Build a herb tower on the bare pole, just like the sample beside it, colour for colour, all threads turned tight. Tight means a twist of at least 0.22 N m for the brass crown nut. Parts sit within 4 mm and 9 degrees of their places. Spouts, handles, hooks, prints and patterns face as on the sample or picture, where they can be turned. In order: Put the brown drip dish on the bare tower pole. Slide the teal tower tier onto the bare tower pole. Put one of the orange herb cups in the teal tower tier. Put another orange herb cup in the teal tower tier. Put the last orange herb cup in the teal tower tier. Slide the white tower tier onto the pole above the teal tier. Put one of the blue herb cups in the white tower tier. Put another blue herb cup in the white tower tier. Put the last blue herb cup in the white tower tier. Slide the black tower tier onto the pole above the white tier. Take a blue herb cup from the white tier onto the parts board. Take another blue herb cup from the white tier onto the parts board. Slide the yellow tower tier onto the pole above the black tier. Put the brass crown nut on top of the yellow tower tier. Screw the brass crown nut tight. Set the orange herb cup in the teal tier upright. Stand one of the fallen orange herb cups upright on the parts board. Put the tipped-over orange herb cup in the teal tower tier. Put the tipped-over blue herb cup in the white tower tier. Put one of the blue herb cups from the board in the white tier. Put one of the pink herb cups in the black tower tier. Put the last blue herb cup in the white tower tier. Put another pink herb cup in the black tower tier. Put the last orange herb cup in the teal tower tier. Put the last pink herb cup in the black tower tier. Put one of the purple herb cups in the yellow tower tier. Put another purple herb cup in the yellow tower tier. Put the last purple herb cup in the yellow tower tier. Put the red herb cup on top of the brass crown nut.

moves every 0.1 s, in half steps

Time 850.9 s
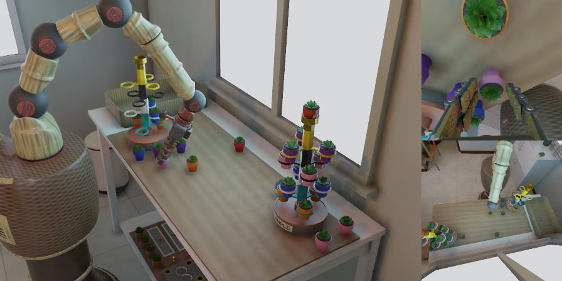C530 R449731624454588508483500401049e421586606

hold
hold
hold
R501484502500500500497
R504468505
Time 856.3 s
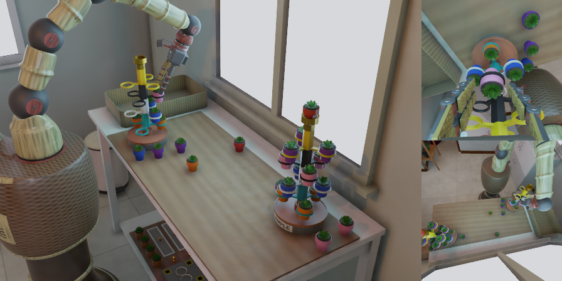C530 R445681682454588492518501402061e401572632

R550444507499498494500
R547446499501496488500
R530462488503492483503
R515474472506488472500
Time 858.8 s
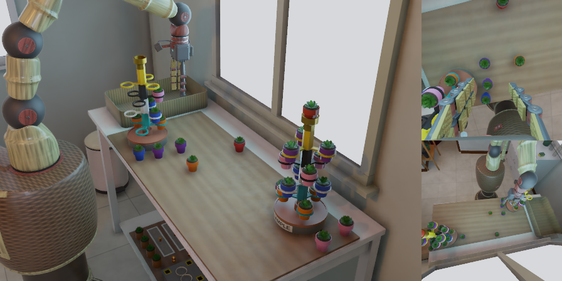C530 R466670646495600497535499406064e388559596

B458458499
B458457499
B458458500
B460460500
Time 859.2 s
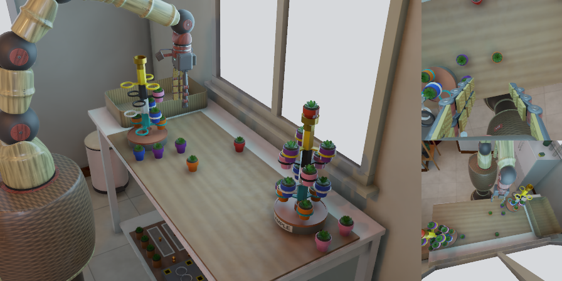C530 R470670621495600498535499406064e392559572

B464464500
B469468500
B474474500
B480480499
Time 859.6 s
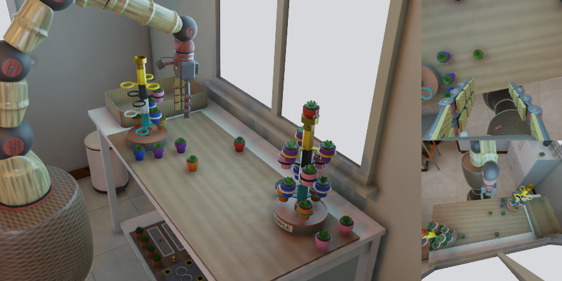C530 R473670603495600498535500406064e395559554

B487487499
hold
hold
hold
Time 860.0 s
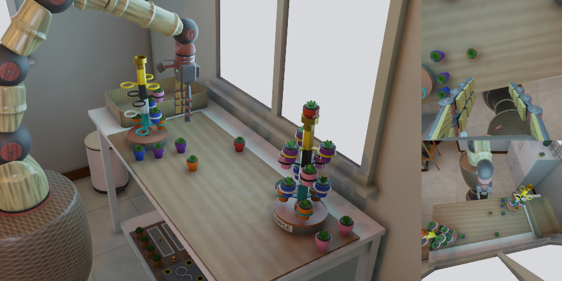C530 R473670598495600498534500406064e396559549

hold
hold
hold
hold
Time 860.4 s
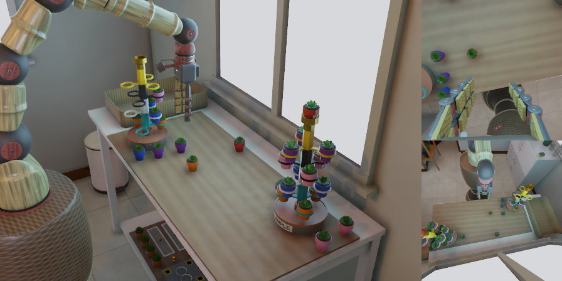C530 R473670598495600498534499406064e395559549

hold
hold
R491502504501500497500
R480510510502498495500
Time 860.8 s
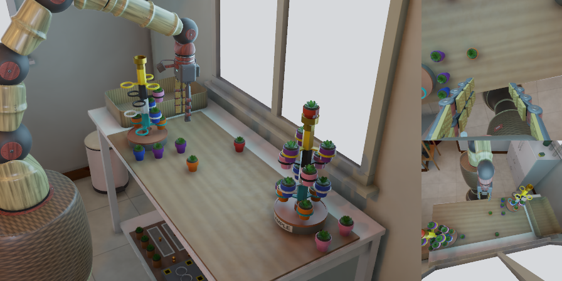C530 R473670599495600498534499406064e395559549

R461526519504496489500
R444538532506494486500
R428552544508492480500
R421560552509490478500
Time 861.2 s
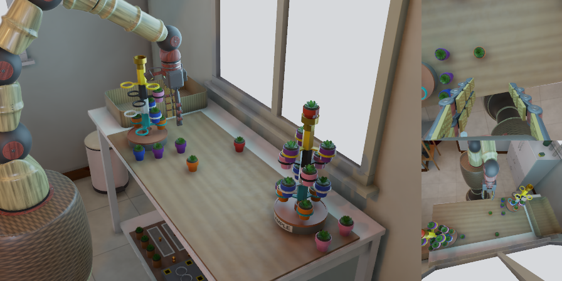C530 R463678605505600501538499407064e388557548

R416566555511488477500
R414566556513488476500
R415566553513490476500
R415566553514490478500
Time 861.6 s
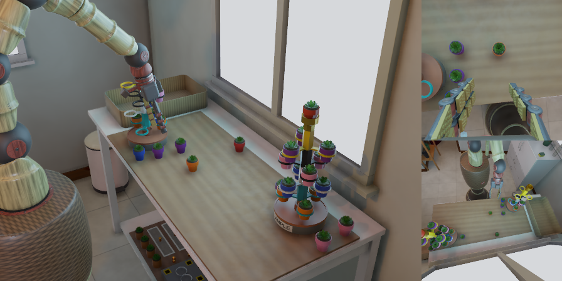C530 R446693616522597509544499410064e378557550

R416566555514488478500
R416568555514488478500
R416566555514488480500
R420564555515490481500
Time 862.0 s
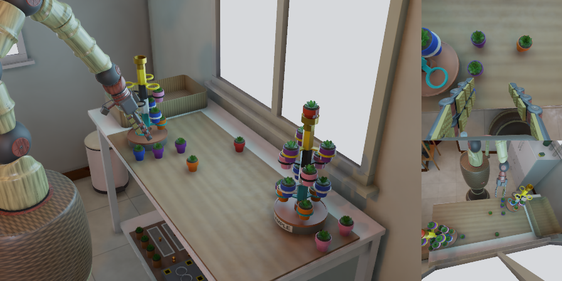C530 R429707627535591519551498414064e371564554

R434558552513492485500
R453554550510494488500
R473538540
R486524527
